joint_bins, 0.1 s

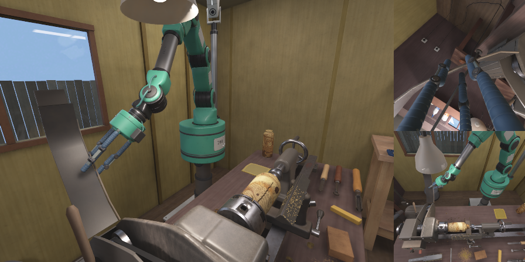R joints 68 20 24 97 -100 27 41, 223 -844 1195, -19 -74 -64, 24 60 -76, 42. Torso joints 282. Camera 799 -1012 1434, -62 74 -26, 77 64 -3

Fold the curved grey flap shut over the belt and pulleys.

127 130 123 129 132 127 112 84 128
